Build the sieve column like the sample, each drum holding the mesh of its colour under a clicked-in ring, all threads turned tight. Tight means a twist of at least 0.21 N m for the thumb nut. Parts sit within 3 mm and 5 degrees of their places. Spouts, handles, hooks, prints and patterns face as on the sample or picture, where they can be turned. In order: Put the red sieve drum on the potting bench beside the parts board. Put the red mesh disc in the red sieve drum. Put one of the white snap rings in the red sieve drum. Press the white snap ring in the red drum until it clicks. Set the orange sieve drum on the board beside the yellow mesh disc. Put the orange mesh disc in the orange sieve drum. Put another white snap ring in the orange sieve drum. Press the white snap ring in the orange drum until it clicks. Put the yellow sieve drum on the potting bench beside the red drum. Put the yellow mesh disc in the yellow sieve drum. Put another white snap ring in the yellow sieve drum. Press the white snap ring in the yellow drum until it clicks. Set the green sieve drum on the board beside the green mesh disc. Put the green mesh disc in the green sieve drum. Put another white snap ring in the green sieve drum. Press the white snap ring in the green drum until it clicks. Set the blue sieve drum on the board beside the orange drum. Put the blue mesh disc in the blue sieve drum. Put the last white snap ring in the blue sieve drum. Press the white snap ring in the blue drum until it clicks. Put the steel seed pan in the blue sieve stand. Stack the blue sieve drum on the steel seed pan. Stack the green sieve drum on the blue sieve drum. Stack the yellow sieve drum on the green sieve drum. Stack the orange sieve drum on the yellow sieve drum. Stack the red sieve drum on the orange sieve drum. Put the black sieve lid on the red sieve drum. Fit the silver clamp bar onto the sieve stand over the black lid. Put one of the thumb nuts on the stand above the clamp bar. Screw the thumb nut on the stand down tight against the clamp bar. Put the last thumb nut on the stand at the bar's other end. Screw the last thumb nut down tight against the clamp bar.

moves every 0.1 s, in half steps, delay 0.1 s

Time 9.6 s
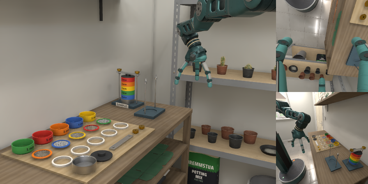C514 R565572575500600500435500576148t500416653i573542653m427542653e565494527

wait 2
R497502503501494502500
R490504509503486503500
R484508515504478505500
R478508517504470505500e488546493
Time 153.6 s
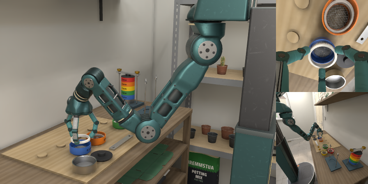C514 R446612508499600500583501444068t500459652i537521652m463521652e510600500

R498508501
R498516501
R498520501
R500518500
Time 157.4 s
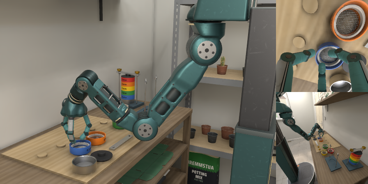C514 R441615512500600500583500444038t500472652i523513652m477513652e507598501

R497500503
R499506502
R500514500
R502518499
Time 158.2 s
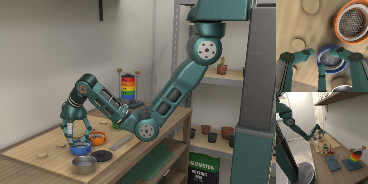C514 R440618512499600500583501444042t500470653i525515652m475514652e509599501

R500532500
R500536500m498501501
R500540500i501501502
Ri502501503m497501503
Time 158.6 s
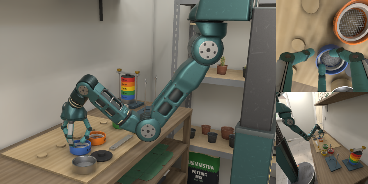C514 R440619512499600500583501444041t500470653i525514650m476514651e509599501

hold
R500526500i502501504
R500514500m496502504
R500504500i503502504
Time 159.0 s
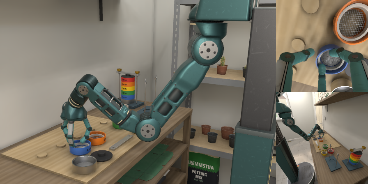C514 R440619512499600500583501444041t500470653i524514651m476514651e509599502

R502496499
R504488499m495503502
R505482496i504502501
R505478496i501501499m499500499
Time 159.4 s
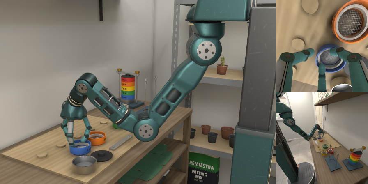C514 R441617512500600500583500444045t500470653i527515655m473516654e508599501

R503480497i499499498m502499498
R502488499
hold
hold
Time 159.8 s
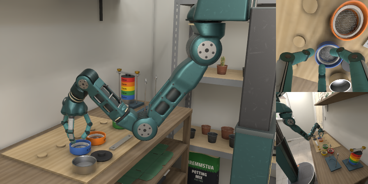C514 R441614512500600500583500444043t500470653i526515653m474515652e507598501

R501500496t500498500i502501500m499501500
R503498491t500492500i507504500m494504500
R506496486500498500500t500487500i511506500m489506500
R509498481500496500500t500484500i514508500m485508500
R510498476500494500500t500483500i516509500m484509500
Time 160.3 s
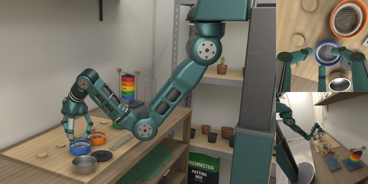C514 R442613510500600500583500444056t500463653i531518653m469518653e507598500

R512496471500492500500
R513494467500490500500
R516496462499488498500
R516498462499486498500
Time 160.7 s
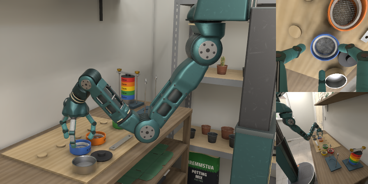C514 R444612504500600500586500449089t500447653i546526653m454526653e509599498

R516498462500484500500
R516498462500482500500
R516498464500482500500
R514498464500484500500
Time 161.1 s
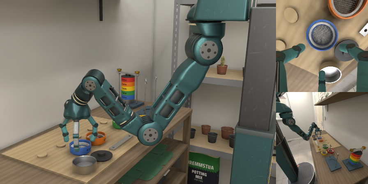C514 R448612496500600500591500459091t500447653i547527653m454527653e511600495

R514500464498484501500
R516502462498484501500
R516502462499484498500
R516500462499486498500
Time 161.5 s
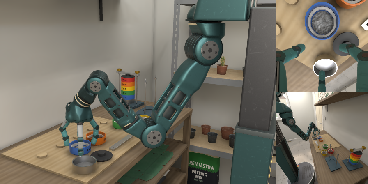C514 R451612488500600500596500471091t500447653i547527653m454527653e513601492

R516500462500486500500
R514502464500488500500
R512502469500490500500
R511502474500494500500
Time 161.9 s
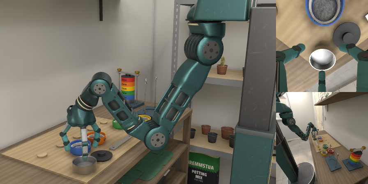C514 R454612480500600500598500480091t500447653i547527653m454527653e515602489

R508502479498496501500
R506500486
R505500488
hold
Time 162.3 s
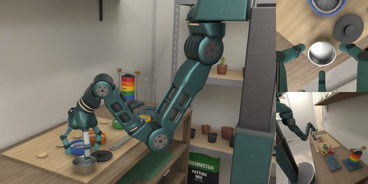C514 R456612476500600500599500484091t500447653i547527653m454527653e516602488

hold
hold
R500514500
R501528498502498499500
